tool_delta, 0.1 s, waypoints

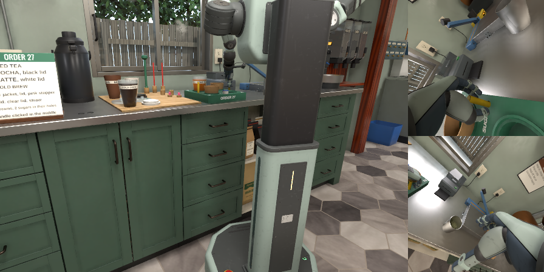R 475 -104 1456, 0 100 0, -24 0 97, 81, tips 13 -10 103, 18 89 104, 3 90 105, -11 90 102. L 158 149 1493, -3 100 4, -11 3 -99, 27, tips 12 -20 104, 20 -59 105, 5 -59 105, -9 -34 55. Base. Camera 1131, 0 30 95, 100 -1 0

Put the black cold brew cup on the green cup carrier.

R501500500500500500500 L499498461500500500501t500501500i500501500m500501500r500500500 B500500500
